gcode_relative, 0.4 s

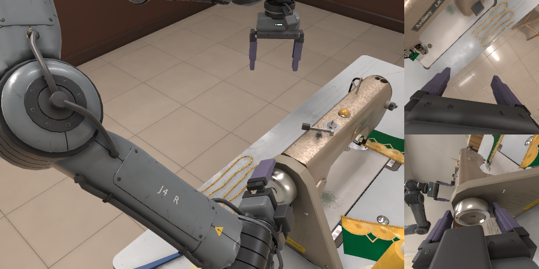R 425 -308 937, 36 91 -20, 37 -34 -87, 94. L 462 44 998, 0 -12 -99, -100 7 -1, 94. Base. Camera 292 -786 1485, -1 76 -65, 100 0 -1

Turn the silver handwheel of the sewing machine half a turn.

T1 G91 G1 X1.4 Y0.7 Z0.4 A0.0 B0.0 C0.0 S54.0
